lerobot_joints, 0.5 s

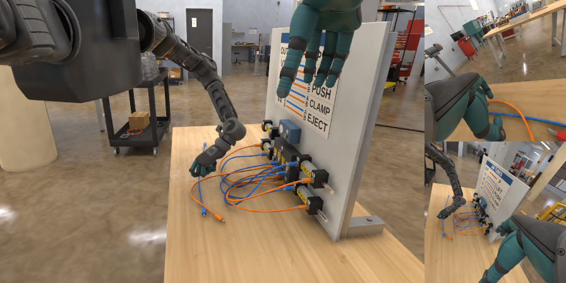R joints 107 62 -94 95 -53 75 148, 512 -244 513, -17 7 -98, 39 92 0, 96, tips 15 -12 123, 21 106 124, 4 106 125, -13 107 122. L joints 39 60 -86 106 -83 65 88, 233 223 62, -18 7 -98, 62 78 -6, 26, tips 16 -18 108, 16 -75 108, 6 -44 74, -10 -40 66. Torso joints 569. Base. Camera 478 -629 575, -22 90 -38, 97 24 0
{"right_j1.pos": 107.2, "right_j2.pos": 62.2, "right_j3.pos": -93.9, "right_j4.pos": 94.6, "right_j5.pos": -52.8, "right_j6.pos": 74.6, "right_j7.pos": 148.1, "right_grip.pos": 100, "right_thumb_x.pos": 15.0, "right_thumb_y.pos": -12.1, "right_thumb_z.pos": 123.1, "right_index_x.pos": 21.1, "right_index_y.pos": 105.7, "right_index_z.pos": 124.2, "right_middle_x.pos": 4.0, "right_middle_y.pos": 106.3, "right_middle_z.pos": 125.3, "right_ring_x.pos": -12.5, "right_ring_y.pos": 106.7, "right_ring_z.pos": 121.6, "left_j1.pos": 38.7, "left_j2.pos": 60.1, "left_j3.pos": -86.0, "left_j4.pos": 106.2, "left_j5.pos": -82.6, "left_j6.pos": 65.0, "left_j7.pos": 88.5, "left_grip.pos": 27, "left_thumb_x.pos": 15.9, "left_thumb_y.pos": -17.9, "left_thumb_z.pos": 107.6, "left_index_x.pos": 16.2, "left_index_y.pos": -74.7, "left_index_z.pos": 107.8, "left_middle_x.pos": 6.3, "left_middle_y.pos": -43.6, "left_middle_z.pos": 74.4, "left_ring_x.pos": -9.9, "left_ring_y.pos": -40.1, "left_ring_z.pos": 65.9, "t1.pos": 569.2, "forward.pos": 0.0, "left.pos": 0.0, "turn_left.pos": 0.0}

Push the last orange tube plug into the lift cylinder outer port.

{"right_j1.pos": 107.1, "right_j2.pos": 62.2, "right_j3.pos": -93.9, "right_j4.pos": 94.7, "right_j5.pos": -52.9, "right_j6.pos": 74.6, "right_j7.pos": 148.1, "right_grip.pos": 100, "right_thumb_x.pos": 14.9, "right_thumb_y.pos": -12.0, "right_thumb_z.pos": 123.1, "right_index_x.pos": 21.1, "right_index_y.pos": 105.6, "right_index_z.pos": 124.3, "right_middle_x.pos": 3.9, "right_middle_y.pos": 106.3, "right_middle_z.pos": 125.3, "right_ring_x.pos": -12.6, "right_ring_y.pos": 106.7, "right_ring_z.pos": 121.6, "left_j1.pos": 31.8, "left_j2.pos": 69.9, "left_j3.pos": -78.8, "left_j4.pos": 109.6, "left_j5.pos": -59.9, "left_j6.pos": 41.4, "left_j7.pos": 96.7, "left_grip.pos": 14, "left_thumb_x.pos": 16.7, "left_thumb_y.pos": -26.4, "left_thumb_z.pos": 104.8, "left_index_x.pos": 18.5, "left_index_y.pos": -60.7, "left_index_z.pos": 105.0, "left_middle_x.pos": 6.3, "left_middle_y.pos": -43.6, "left_middle_z.pos": 72.4, "left_ring_x.pos": -9.9, "left_ring_y.pos": -40.1, "left_ring_z.pos": 65.0, "t1.pos": 569.8, "forward.pos": 0.0, "left.pos": 0.0, "turn_left.pos": 0.0}
